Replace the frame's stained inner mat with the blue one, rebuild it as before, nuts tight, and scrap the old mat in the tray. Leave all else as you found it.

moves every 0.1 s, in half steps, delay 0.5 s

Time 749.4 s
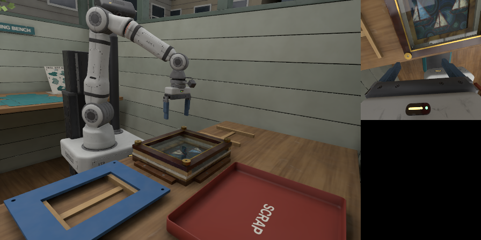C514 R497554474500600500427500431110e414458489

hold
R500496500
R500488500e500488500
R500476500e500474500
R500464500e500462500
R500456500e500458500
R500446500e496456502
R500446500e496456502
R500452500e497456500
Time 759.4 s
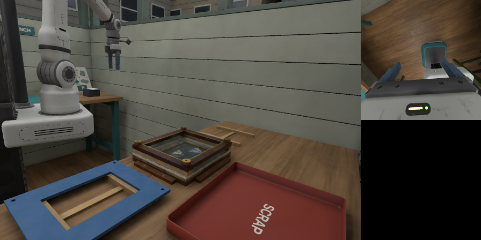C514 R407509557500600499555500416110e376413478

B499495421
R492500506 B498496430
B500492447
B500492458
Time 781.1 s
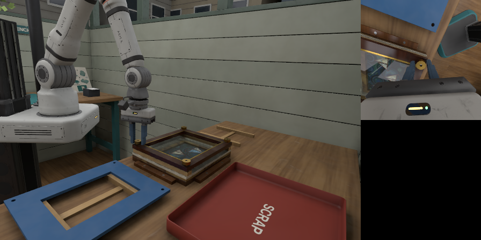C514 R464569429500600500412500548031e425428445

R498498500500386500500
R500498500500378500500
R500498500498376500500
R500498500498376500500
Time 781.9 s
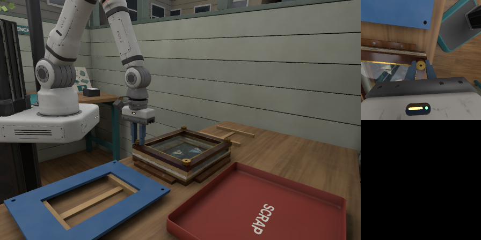C514 R464569429500600500407500537023e425428444

R500498500500376500500
R502498500498376500500
R502498500498376500500
R502498500498376500500
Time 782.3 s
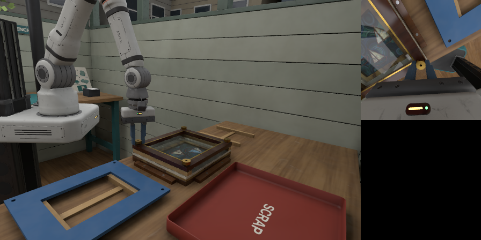C514 R464569429500600500414500450023e425428444

R502498500498378500500
R502498500498378500500
R502498500500376500500
R502498502500376500500
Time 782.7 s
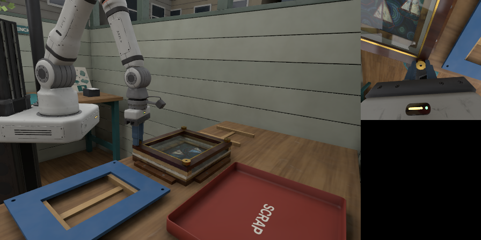C514 R464569428500600500485500401023e425428444

R502498502500376498500
R500498502500376498500
R500498502500376500500
R500498502500376500500
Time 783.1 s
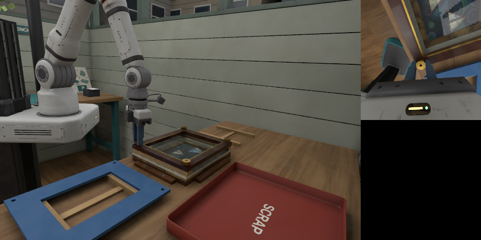C514 R464569428499600500576501435023e425428444

R500498502500376498500
R500498502500384500500
R500498500500426500500
hold
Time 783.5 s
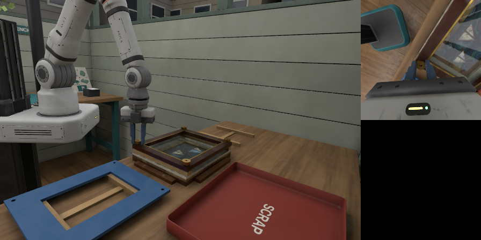C514 R464569428499600500598501518023e425428445

hold
hold
hold
hold
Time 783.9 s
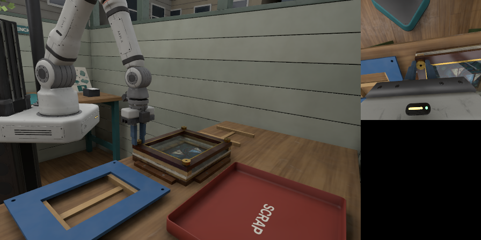C514 R464569428500600500559500581023e425428445

hold
hold
R500496500500500500510
R500496500500500500508
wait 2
R498502500500526500500
R498500500500574500500
R500500500500610500500
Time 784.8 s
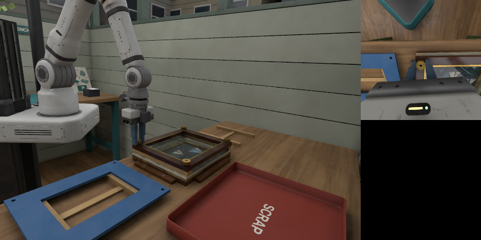C514 R464569428500600500557500582026e425428445

R500500500500622500500
R500500500500624500500
R500500500500624500500
R500500500500624500500
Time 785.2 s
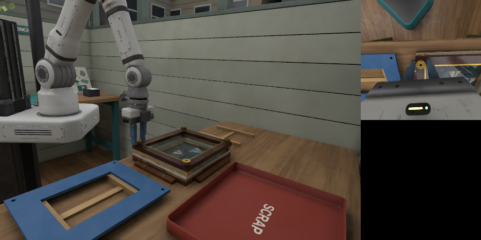C514 R464569428500600500563500578031e424427445

R500500500500624500500
R500498500500624500500
R500498500500624500500
R500500500500624500500
